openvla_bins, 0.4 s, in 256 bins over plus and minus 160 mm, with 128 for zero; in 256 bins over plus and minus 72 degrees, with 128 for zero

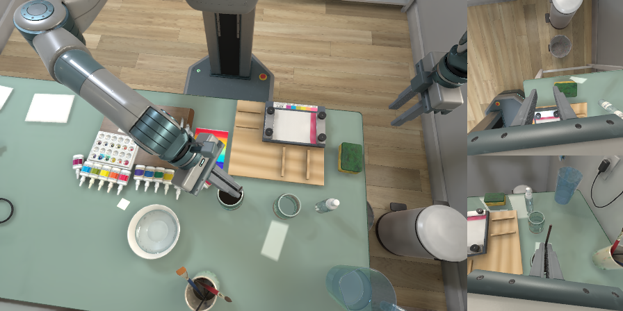R 4 89 612, 57 51 64, -45 85 -28, 5. L 445 -114 658, 1 32 95, -8 95 -31, 40. Base. Camera 770, -1 -32 -95

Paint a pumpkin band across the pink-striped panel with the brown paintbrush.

79 96 105 128 130 135 0 128 128 128 128 128 128 80 128 128 128
